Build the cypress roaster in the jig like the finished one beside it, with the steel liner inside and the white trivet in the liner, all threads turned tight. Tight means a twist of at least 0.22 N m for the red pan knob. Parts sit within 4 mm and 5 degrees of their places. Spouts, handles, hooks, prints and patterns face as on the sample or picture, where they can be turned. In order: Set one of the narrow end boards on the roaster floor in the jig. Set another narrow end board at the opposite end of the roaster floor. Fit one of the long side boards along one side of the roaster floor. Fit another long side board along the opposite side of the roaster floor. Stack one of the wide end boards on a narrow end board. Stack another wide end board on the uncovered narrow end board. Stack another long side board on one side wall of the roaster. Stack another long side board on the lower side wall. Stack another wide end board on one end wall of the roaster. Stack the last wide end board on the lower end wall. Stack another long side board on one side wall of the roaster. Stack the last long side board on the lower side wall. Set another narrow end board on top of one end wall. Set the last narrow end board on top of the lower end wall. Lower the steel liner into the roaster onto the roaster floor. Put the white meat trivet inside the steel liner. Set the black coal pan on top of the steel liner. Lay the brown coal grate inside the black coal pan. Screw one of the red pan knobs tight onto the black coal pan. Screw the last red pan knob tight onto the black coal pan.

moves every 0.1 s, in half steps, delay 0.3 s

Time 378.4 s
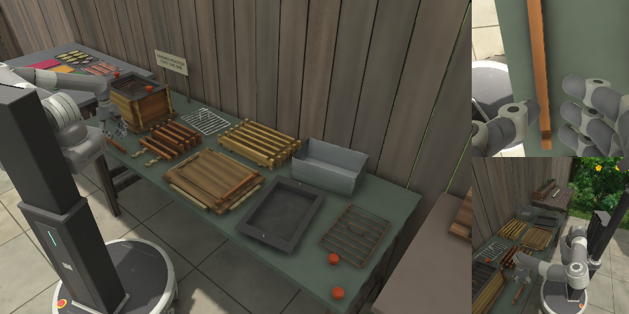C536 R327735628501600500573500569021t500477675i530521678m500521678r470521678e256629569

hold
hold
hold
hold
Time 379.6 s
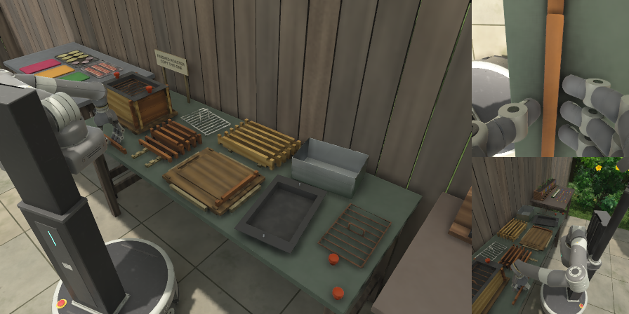C536 R324744629500600500569500572021t500477675i530521678m500521678r470521678e256634570

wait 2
Rt500504501i500495500m500495500r500495500
hold
Rt500504500i500495500m500495500r500495500
Rt500505500i500495500m500495500r500495500
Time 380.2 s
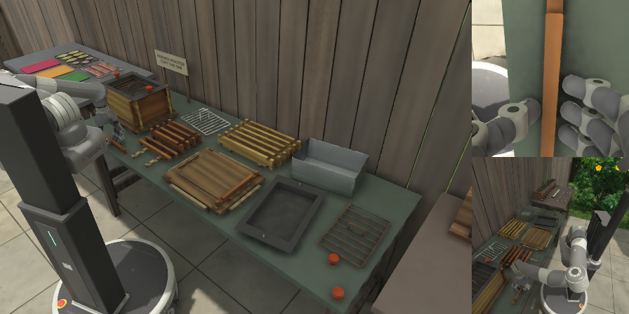C536 R324744629500600500569500572020t500477675i530521678m500521678r470521678e256635570

Rt500501500i500498500m500498500r500499500
Rt500511496i500495498m500495498r500495498
Rt500521490i500490495m500490495r500490495
Rt500529485i500486494m500486494r500485494
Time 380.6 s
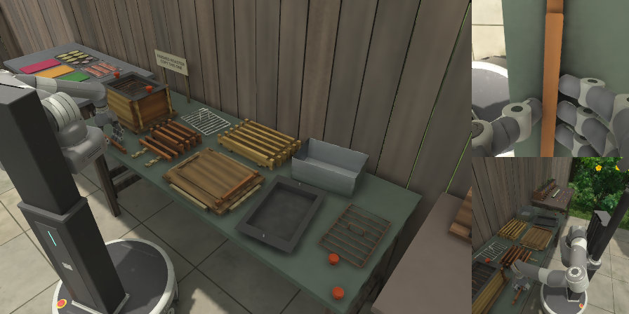C536 R324744629500600500569500572013t500480677i530516679m500516679r470516679e256634570

Rt500527486i500486494m500486494r500486494
Ri500485494m500485494r500485494
hold
hold
